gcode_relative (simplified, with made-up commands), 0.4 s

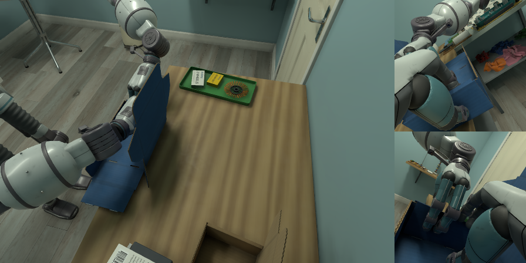R 654 74 869, 8 54 -84, 22 81 54, 63, tips 21 17 154, 30 102 154, 6 99 154. L 606 127 847, -1 -34 -94, 3 94 -34, 7, tips 22 -45 153, 29 -72 154, 6 -72 153. Base. Camera 972 -471 1529, -14 61 -78, 97 23 0

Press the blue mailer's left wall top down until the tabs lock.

T1 G91 G1 X0.2 Y-3.1 Z-7.9 A0.0 B0.0 C0.0 S50.9
T1 M100 (index) -0.3 -2.0 0.9
T2 G91 G1 X0.0 Y0.0 Z0.0 A0.0 B0.0 C0.0 S0.0
